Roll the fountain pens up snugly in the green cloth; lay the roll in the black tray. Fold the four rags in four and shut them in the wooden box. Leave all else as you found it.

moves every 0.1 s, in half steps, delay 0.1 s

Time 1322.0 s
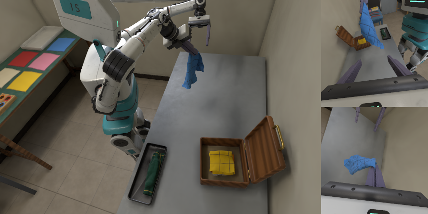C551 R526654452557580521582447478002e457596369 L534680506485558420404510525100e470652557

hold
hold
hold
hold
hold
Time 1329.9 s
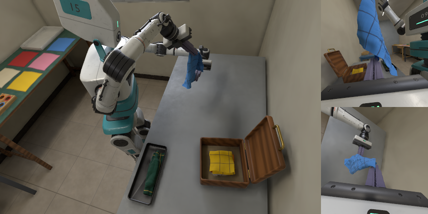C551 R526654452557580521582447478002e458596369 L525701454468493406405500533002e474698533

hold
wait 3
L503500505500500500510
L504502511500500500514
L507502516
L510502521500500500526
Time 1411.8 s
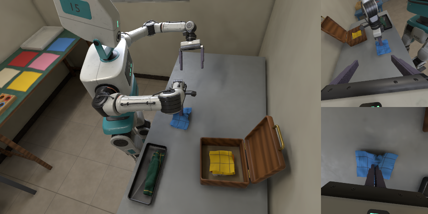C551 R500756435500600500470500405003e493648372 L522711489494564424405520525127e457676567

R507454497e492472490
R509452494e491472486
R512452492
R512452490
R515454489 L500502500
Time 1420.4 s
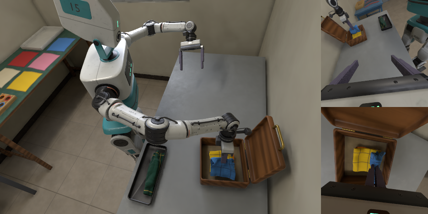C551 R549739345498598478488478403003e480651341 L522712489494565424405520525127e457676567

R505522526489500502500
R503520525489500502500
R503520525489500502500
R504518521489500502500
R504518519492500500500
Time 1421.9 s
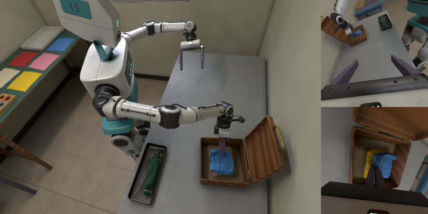C551 R550752360495589455489455411003e491660362 L522711489494565424405520525127e457676567

hold
hold
hold
R500500502500500500510
R500498502500500500519
R501496504
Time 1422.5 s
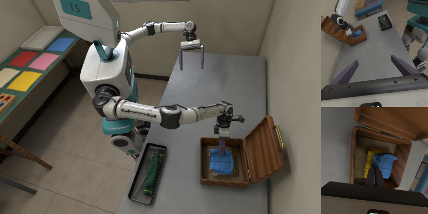C551 R550752360495589454489454412003e491662363 L522711489494565424405520525127e457676567

R501494504500500500523
R501496506
R502496511
R503496517504500499500
R502496519508500500500
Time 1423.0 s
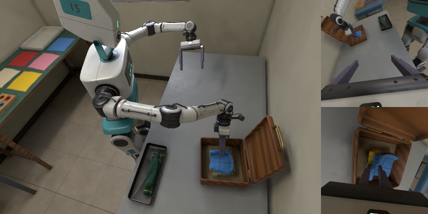C551 R551751363495589455489454412026e491662364 L522711489494565424405520525127e457676567

R502496519515500499500
R504496521519500498500
R502492519521500496500
R501486513521500496500
R501484506517500497500
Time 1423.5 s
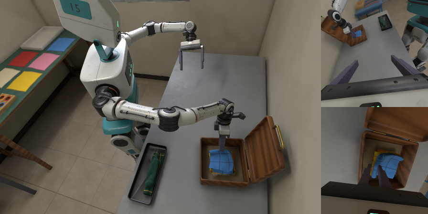C551 R551749368497595469489469406026e490660359 L522712489494564424405520525127e457676567

R500488502511500498505
R500484498511500498500
R501476496515500499510
R499470496516500499500
R498466491516500499506
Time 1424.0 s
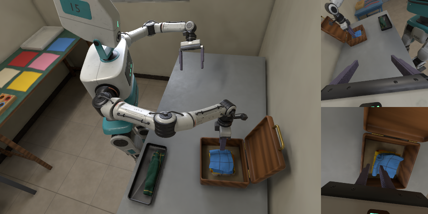C551 R551744368498598482488482402036e487658351 L522711489494564424405520525127e457676567

R499462487513500499500
R497460483509500498505
R494458482508500500500e481478475
R492456478508500500506e484476478
R493454474506502499500
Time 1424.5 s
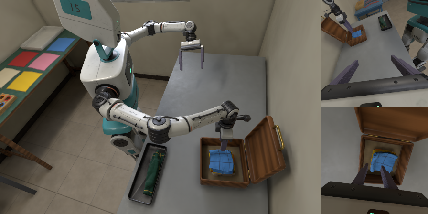C551 R550733364499600493488493401054e482653343 L522711489494564424405520525127e457676567

R494454472506500499505
R494456472506500499500
R494462472506500499500
R494470478
R497478485502500500500
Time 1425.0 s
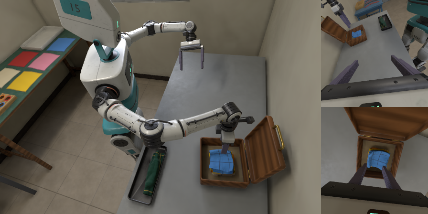C551 R549721356500600499488499401058e477649337 L522711489494564424405520525127e457676567

R497488493
hold
hold
hold
R502498500498498500500
R502496500497496497500
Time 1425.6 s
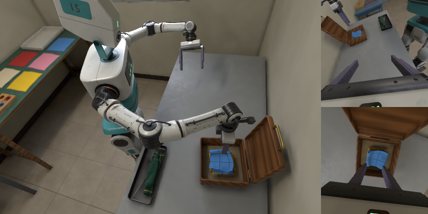C551 R548719355500600499488499401058e476648336 L522711489494565424405520525127e457676567

R502492500495492495500
R502490498493490494500
R503486497493488494500
R505484497491486494497
R506482499488484491500
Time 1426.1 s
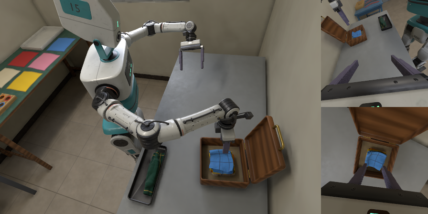C551 R549716355505600494497494400058e474647335 L522711489494564424405520525127e457676567

R506480499486482491500
R507478497486480489500
R511476496486480489496e489482494
R513478497486480489500
R513476497484478488500
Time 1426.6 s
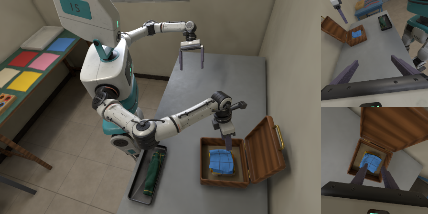C551 R552710354518597483514480403052e472643333 L522711489494564424405520525127e457676567

R513478497484478488500
R515476497484478488496
R515476495484478488500
R515476495484478488500
R517476495486478489500
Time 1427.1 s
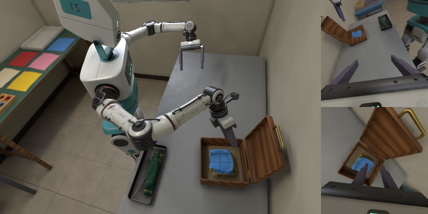C551 R556703353533591474530464412048e469641332 L522712489494564424405520525127e457676567

R517478495486478489497
R517478495484478488500
R519478498484478486500
R519478498484478486500
R519478496484478488496e484492490
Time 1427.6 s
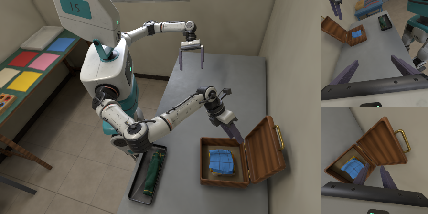C551 R561697352550582470542448426045e466640329 L522711489494564424405520525127e457676567

R520478494484478488500
R519476496484478488500
R519478496484478488500
R521480496486478489495
R526480495486478489500
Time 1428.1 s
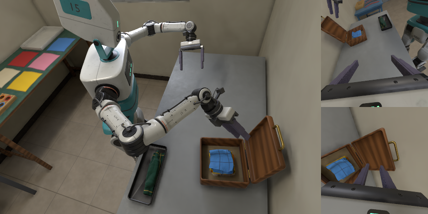C551 R566691351564571471550433445036e463640326 L522711489494564424405520525127e457676567

R528478494484478488500
R530480494484478486500
R532480494484478486495
R536480493484480488500
R539480492484480488500
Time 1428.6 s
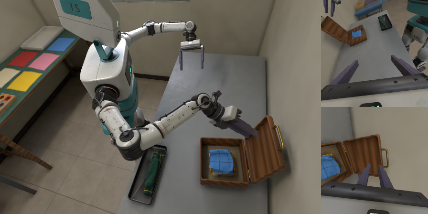C551 R574685350578559477550420467031e460642323 L522711489494565424405520525127e457676567

R536482493486478489500
R534484493488480489497
R532486494488484489500
R528486494490486492500e500500500
R524488495491488492500e498498500
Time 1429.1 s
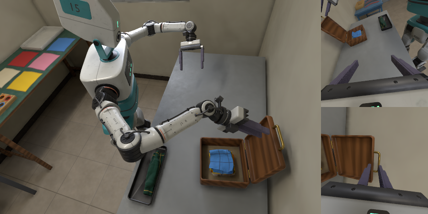C551 R584681348586548484546412486028e460644323 L522711489494565424405520525127e457676567

R519490496493490492500e500498500
R515494497495492495500
R513496499497494497500
R506498499498496500500
hold
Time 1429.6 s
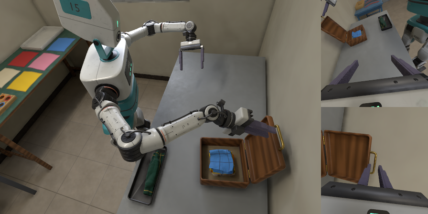C551 R589679347590543489543410494028e460643323 L522712489494565424405520525127e457676567

hold
hold
R508504500500500500497
R517508497500500500496
R527512498
R532514494
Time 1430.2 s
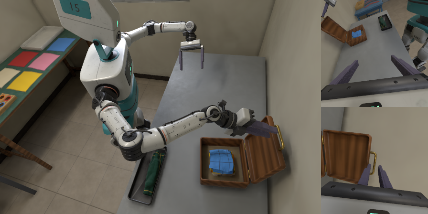C551 R590680347589543490543410494028e461643324 L522711489494565424405520525127e457676567

R534514495
R531514496
R527512498
R521510496500500500497
R511504498
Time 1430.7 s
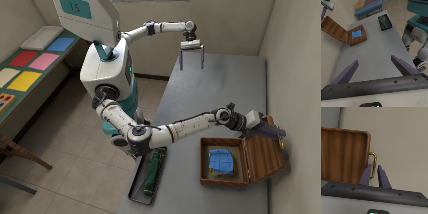C551 R599684346589544490543410494024e468644329 L522712489494565424405520525127e457676567

R502502500500500500497
hold
R500500500500500500497
hold
R500500500500500500497
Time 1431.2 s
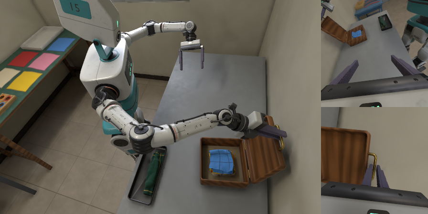C551 R600684346589544490543410494015e469645330 L522711489494565424405520525127e457676567

hold
R500498500498500498497
hold
R500496500500500500500
hold
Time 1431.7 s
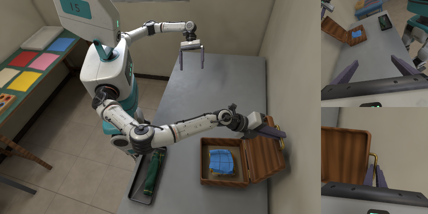C551 R600685346590543490543410495010e469645330 L522712489494565424405520525127e457676567

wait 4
R500494500
hold
hold
R496492501
R489492502
R483492503500500502500
